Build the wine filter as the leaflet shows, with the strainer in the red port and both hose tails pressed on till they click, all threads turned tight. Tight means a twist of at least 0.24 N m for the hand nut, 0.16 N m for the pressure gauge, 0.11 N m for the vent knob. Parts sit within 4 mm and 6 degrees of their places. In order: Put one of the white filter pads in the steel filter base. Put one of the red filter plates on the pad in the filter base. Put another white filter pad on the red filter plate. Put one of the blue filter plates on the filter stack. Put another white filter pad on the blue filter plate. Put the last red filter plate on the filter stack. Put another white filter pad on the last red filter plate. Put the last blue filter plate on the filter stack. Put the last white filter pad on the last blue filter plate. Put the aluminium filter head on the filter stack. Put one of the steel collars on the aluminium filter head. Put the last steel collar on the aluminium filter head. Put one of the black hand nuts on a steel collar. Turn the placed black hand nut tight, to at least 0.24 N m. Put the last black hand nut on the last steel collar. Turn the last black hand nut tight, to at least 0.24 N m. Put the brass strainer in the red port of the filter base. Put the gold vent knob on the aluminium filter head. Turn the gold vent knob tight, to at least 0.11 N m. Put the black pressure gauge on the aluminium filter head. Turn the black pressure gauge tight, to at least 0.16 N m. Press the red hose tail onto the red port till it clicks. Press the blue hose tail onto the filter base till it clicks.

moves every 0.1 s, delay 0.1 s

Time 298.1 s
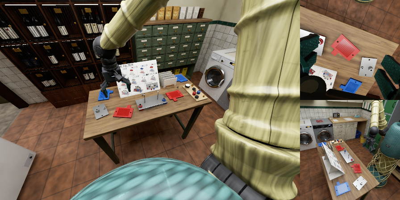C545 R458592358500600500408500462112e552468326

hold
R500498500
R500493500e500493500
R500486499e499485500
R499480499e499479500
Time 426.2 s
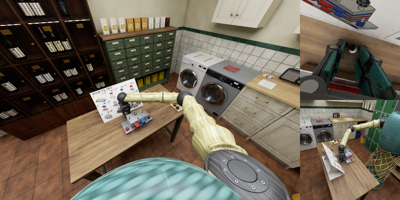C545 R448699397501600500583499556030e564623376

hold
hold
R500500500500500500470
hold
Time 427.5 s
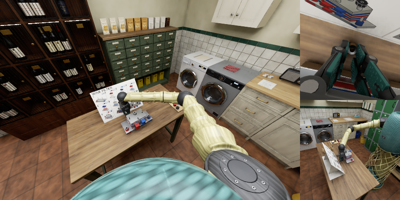C545 R448695397500600500583499556016e565623376

R501454497
R502446495
R504443492e506477506
R506446487e507479505
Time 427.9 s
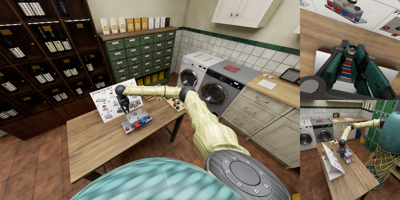C545 R449675396500600501583499556016e567615379

R510456479e511483503
R516471469e516491500
R520486460499499500500e520498497
R521501457e521504495
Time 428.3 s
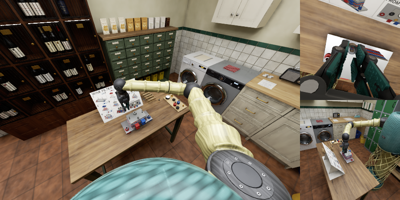C545 R454658385500600501583499556016e573608380

R519509461e518508494
R514513471
R509511481
R505507489
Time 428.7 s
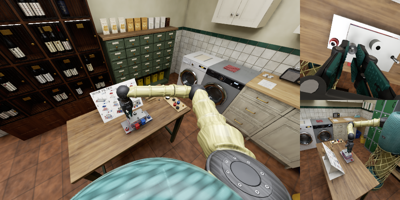C545 R461662371500600501583500556016e580610378

R502503495
hold
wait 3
R500501499
R500502499
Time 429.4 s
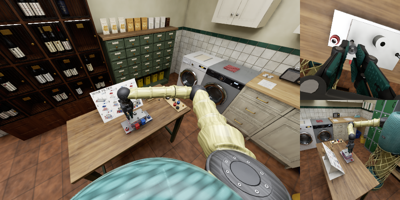C545 R462663369500600500583500556016e582611377

R500505500501499499500
R500506500
R499507500
R499507500
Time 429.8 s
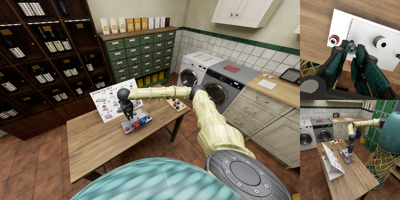C545 R462665369501600501582499557016e581611377

R500505499
R500502499
R500501500
hold
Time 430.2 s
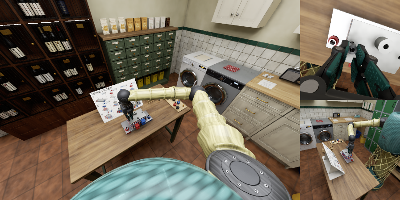C545 R462667369501600501582499557016e581612377

hold
hold
R500502499
R500506499
R500511500
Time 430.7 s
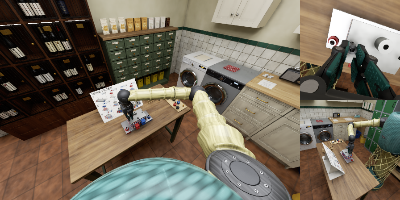C545 R462668369501600501582499557016e581612377

R499512500e500510497
R499509500e500508498
R500505500
R500502500
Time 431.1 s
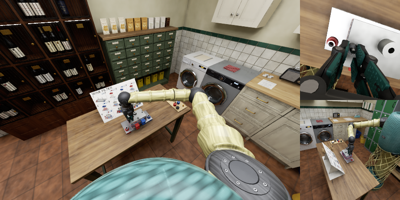C545 R462672369501600501582499557016e581615376

hold
hold
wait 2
R500499499500501500510
R500497499500501500503
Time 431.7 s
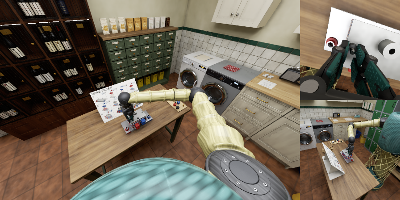C545 R462672369501600501582499557016e581615376

R500492500500500500512
R499486500
R500479501
R503474503500499500500
